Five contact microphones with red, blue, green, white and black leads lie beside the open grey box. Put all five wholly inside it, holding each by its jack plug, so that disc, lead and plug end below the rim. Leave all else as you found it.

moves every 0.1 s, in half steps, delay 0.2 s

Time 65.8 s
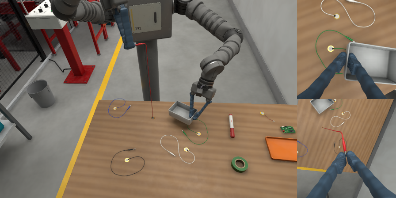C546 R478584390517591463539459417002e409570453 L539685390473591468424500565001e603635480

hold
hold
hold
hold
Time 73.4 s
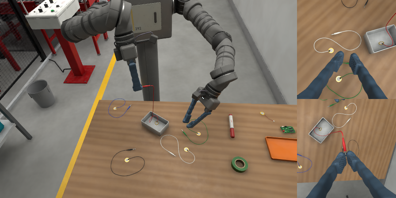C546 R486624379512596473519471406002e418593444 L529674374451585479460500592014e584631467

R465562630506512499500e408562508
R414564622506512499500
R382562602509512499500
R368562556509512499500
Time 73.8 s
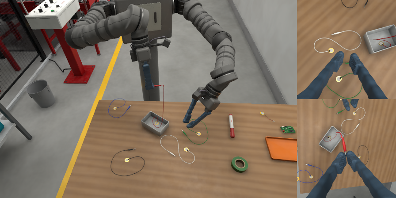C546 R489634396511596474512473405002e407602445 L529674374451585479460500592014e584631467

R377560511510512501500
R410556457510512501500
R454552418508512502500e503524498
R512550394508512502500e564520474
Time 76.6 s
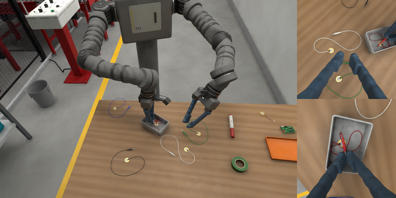C546 R489696398499600493467493406002e417630445 L529674374451585479460500592014e584631467

R500502500
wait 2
R500498500500500500508 L501500497500500500486
L500500496499500503500
R500496500 L502498492497500507500
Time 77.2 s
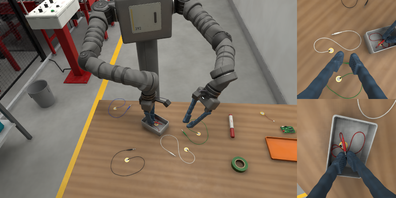C546 R489697398500600493467494406002e417631445 L529674374451585479460500592014e584631467

R500494500 L503498489495500510500
R500486500 L503498486494500513500
R500476500 L502500485494500513500
R500456500 L502504485494498513500
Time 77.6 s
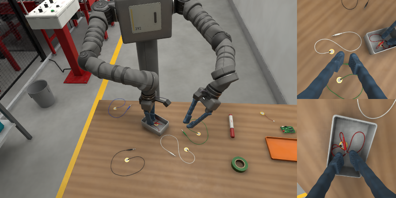C546 R489696398500600493467494406014e417630445 L529673372448582478460500592000e584632467

R501436502 L500510486494498513500
R501412502 L503520489495500510500
R498402501497504499500 L502526492496500509500
R490420495490520492500 L499530494497500507500
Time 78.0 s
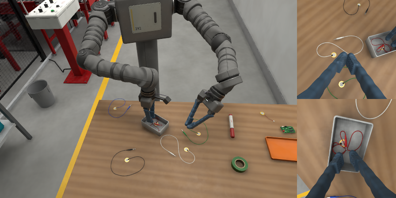C546 R489689398500600493467494406014e416625444 L529674370442578475460500592000e584635467

R484448486482540483500 L500532496
R514472470476560473500 L498532497
R558482457472570466500e499526503 L499532498498500501500
R607492448470572460500e539512495 L502532499
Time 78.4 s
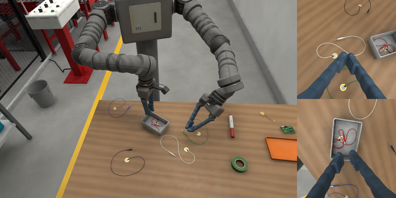C546 R487677397504599487454490412014e410622445 L529679369439575474460500592000e582638468

R633504445472570459500e563500491 L502534499
R640528448478558462500e584502490 L499534498
R639552454484544467500e597518496 L499534498
R623570463488528477500e597522501 L502530499
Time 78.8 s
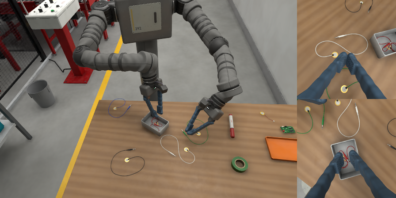C546 R503676389515593468422492439014e419623444 L529684369439575473460500592000e581640468

R605576472492516484500e593530506 L502526499
R577564480495508492500 L500520500
R551548487497504495500 L500514500
R526528493 L500508500
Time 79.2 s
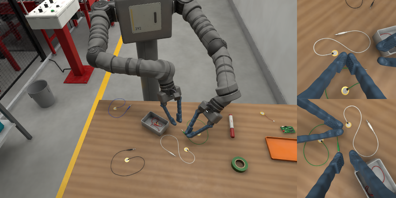C546 R523686383521589460412499453014e435627444 L529689368439575473460500592000e580642469

hold
hold
hold
hold
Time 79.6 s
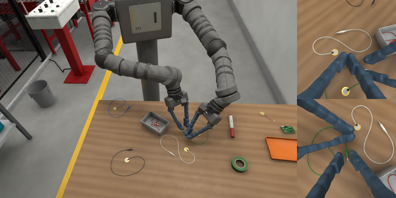C546 R528691382522588459411500454014e438629445 L529691368439575473460500592000e580642469

R500510500 L499508510
R502518499 L498516520
R501528497 L498526527
R501530497 L497528525
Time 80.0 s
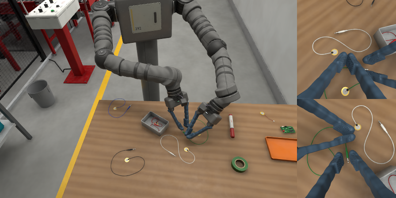C546 R528692382522588459411500454014e438630445 L529692370439575473460500592000e581644470

R499530498 L496528519501500502500
R500530500e504508502 L498526513
R500528500e503502501 L500526507
R500524500e503498501 L499524503
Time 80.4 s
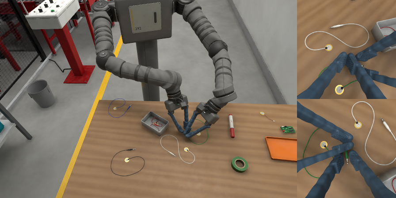C546 R528697382522588459411500454014e439632446 L529696373439575473460500592000e584648473

Re502498499 L500518500
hold
hold
hold
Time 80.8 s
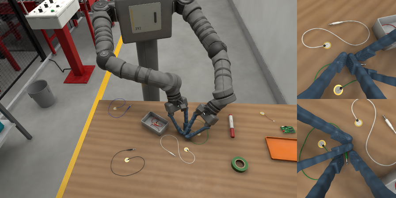C546 R528699382522588458411500454014e439631446 L529698373438574473460500592000e583649473

R500508500500500500493
R500508500500500500493
R500508500500500500493
R500508500500500500495
hold
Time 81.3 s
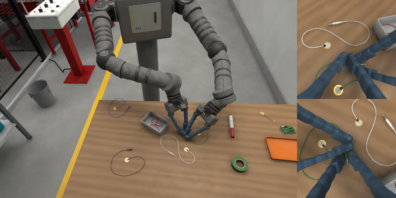C546 R528699382522588458411500454004e439632446 L529698373438574473460500592000e583649473

hold
hold
hold
hold
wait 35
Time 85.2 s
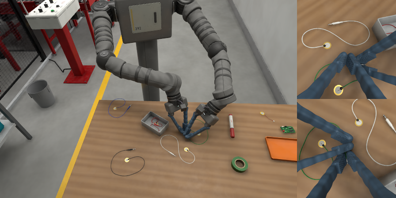C546 R528700382522588458411500454002e439632446 L529698373438574473460500592000e583649473

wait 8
R500504500 L503492501
L508476497
L526454489
R500502500 L544438480
R500490500 L559438473
R500476500 L565442471
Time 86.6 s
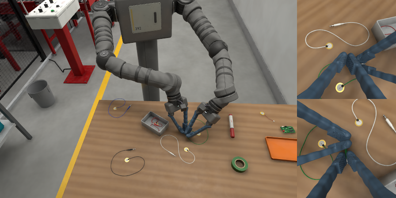C546 R528700382522588458411500454002e439632446 L531694373439574473460500592000e584647473

R499454498 L565442471
R499434498 L564436474
R499406498 L556418488e518444491
R501380502 L549398510e545452507
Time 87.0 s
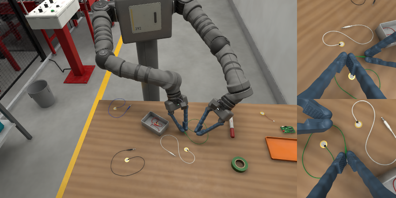C546 R528694382522588458411500454002e438628445 L543683368439574474460499592000e584637468

R506356501503500501500 L559392538
R514346503504500500500 L573406565
R522342505506500499500 L584450575
R530342510506500499500 L580498572
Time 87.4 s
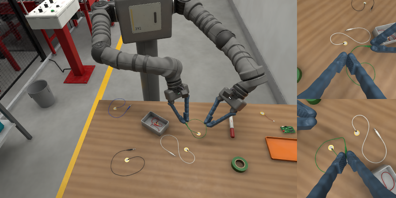C546 R528673382522588459411501454002e438616443 L552667372439575473460500591000e594631472

R536342513506500499500 L557532554
R542344514506502499500 L533542531
R544344517505502497500 L514530515
R541344517505502497500
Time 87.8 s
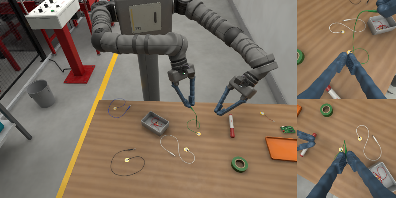C546 R534647383523589461411503454002e444600444 L563668381439575473460500591000e605635481

R537344514505500497500 L501506502
R531344511505500497500
R520346509505500497500
R508352509
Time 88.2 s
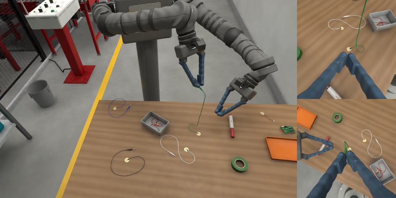C546 R540622386524590464411506455002e454584450 L563670382439574474460500592000e605636482

R497374514503500498500
R488398522
R478416525502500499500
R468422525502500499500
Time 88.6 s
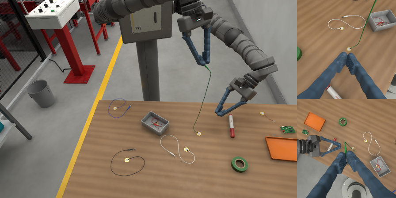C546 R541600388526591467411508455002e463572458 L563670382439574474460500592000e605636481

R461426520
R453432515504500500500
R442446513
R431460510504500500500e429482485
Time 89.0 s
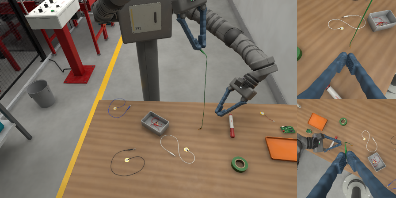C546 R535587392526591467411509455002e460565461 L563670382439574474460500592000e605636481

R414476513
R401490519
R394498526
R391500530
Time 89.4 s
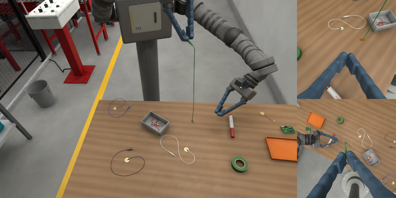C546 R522582394526591468411510455002e445562457 L563670382439574474460500592000e605636481

R391502530
R395502528
R403502525
R413502523
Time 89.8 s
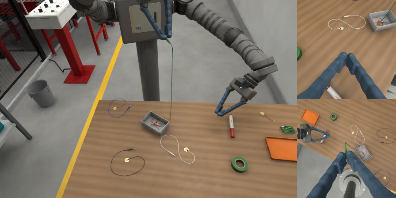C546 R507582398526591468411510455002e428563455 L563670382439574474460500592000e605636481

R432500519
R447500517
R466500509
R480500505
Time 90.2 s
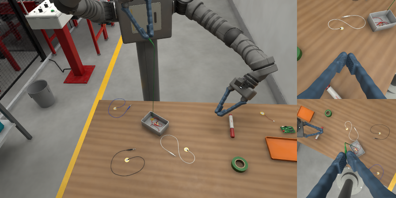C546 R492582401527591468411510455002e411564456 L563670382439574474460500592000e605636481

hold
hold
R498500501
hold
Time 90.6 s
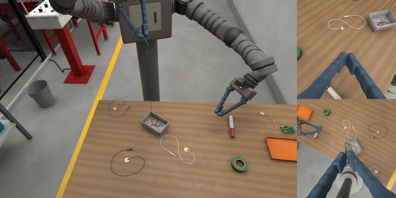C546 R489582402526591469411510455002e408564457 L563670382439574474460500592000e605636481

hold
hold
hold
hold
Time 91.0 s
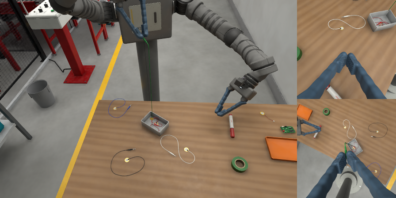C546 R489582402526591469411510455002e408564457 L563670382439574474460500592000e605636481

hold
hold
hold
hold
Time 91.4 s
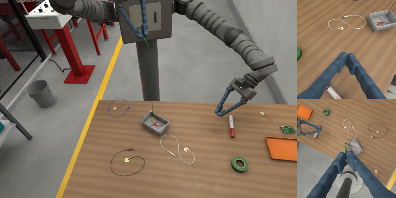C546 R489582402526591469411510455002e408564457 L563670382439574474460500592000e605636481

hold
hold
hold
hold
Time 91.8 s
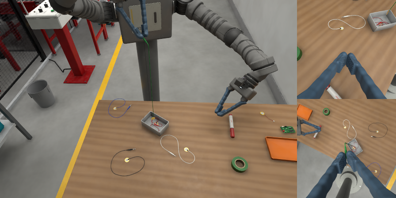C546 R489582402526591469411510455002e408564457 L563670382439574474460500592000e605636481

hold
hold
hold
hold
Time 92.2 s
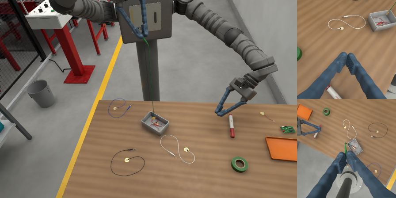C546 R489582402526591469411510455002e408564457 L563670382439574474460500592000e605636481

R502512503
R504526507
R504544510e483534484
R507554515499500498500
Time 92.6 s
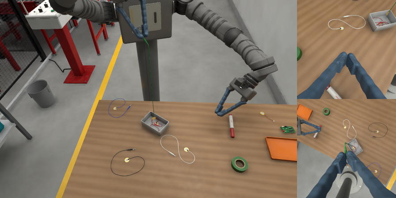C546 R490584403526591469411510455002e408565456 L563670382439574474460500592000e605636481

R521560537
R526562561
R480562574
R423564565
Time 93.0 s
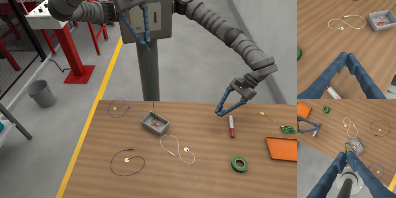C546 R492593408527591468411510455002e405572454 L563670382439574474460500592000e605636481

R386562521
R394564474502500499500
R444564422502500499500
R496566387
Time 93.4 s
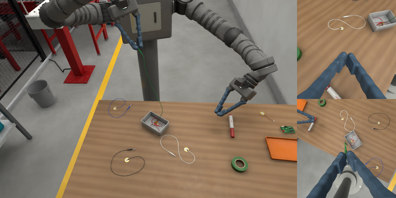C546 R479603413527591467411511455002e389580456 L563670382439574474460500592000e605636481

R554566375
R601564383
R629564420
R633564464
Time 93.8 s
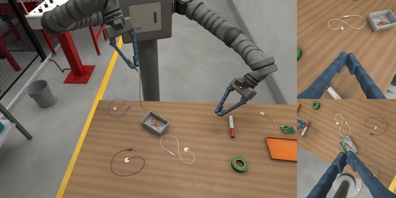C546 R483613395528591469411512455002e396586451 L563670382439575474460500592000e605636481

R609564524494500499500
R574562569e519544486
R518562609
R467562624
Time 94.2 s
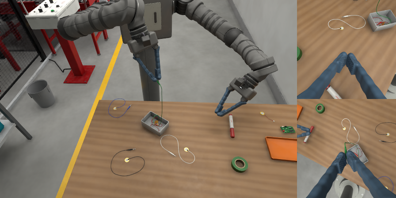C546 R501624394527591468411511455002e410590446 L563670382439575474460500592000e605636481

R415564617
R383564596
R372562552502500499500
R378560505
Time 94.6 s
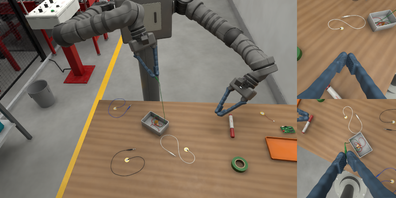C546 R492634413528590466411511455002e394598449 L563670382439574474460500592000e605636481

R411556452
R453554414
R514552390500500500500
R562552384
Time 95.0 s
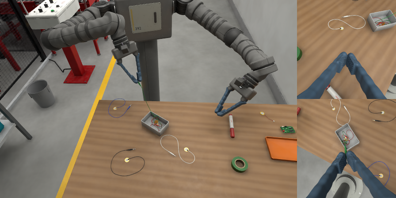C546 R476643409529590467411512455002e380606455 L563670382439574473460500592000e605636481

R605550404
R625550436
R617550491
R589550537
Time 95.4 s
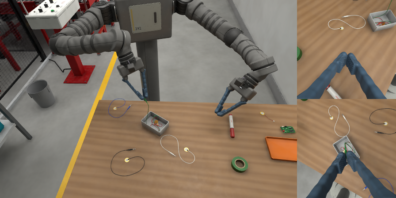C546 R489652393529590467411512455002e395609448 L563670382439575474460500592000e605636481

R534550580496500498500
R481550606
R426550608
R392550591499500498500
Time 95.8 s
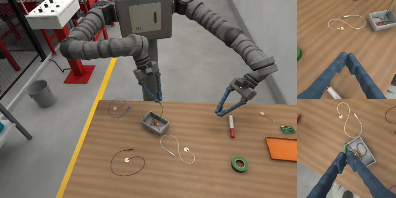C546 R498660402529589466411512455002e399614447 L563670382439574474460500592000e605636481

R384550549
R402550505
R451550455
R505550421
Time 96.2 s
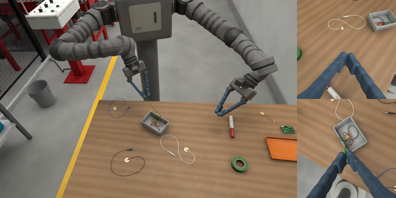C546 R483667413530589465411512455002e385618453 L563670382439574474460500592000e605636481

R561550408500500500500
R593552414
R578556440
R544562468497500499500
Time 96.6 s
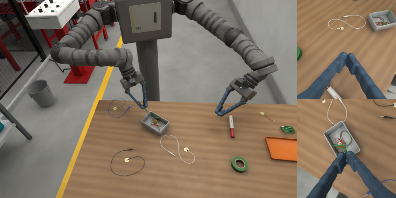C546 R486677400530589466412512455002e389624452 L563670382439575474460500592000e605636481

R511572488
R499576498
R500570500
R500558500
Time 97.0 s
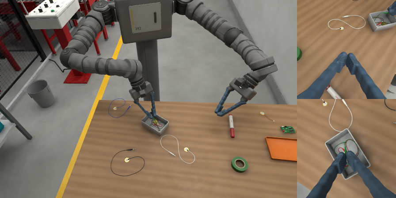C546 R491688396530589465412512455002e395630451 L563670382439575474460500592000e605636481

R500538500
hold
hold
hold
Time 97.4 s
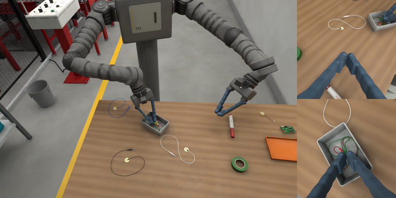C546 R491695396530589465412512455002e395635452 L563670382439574474460500592000e605636481

hold
hold
hold
R499498498499500498508
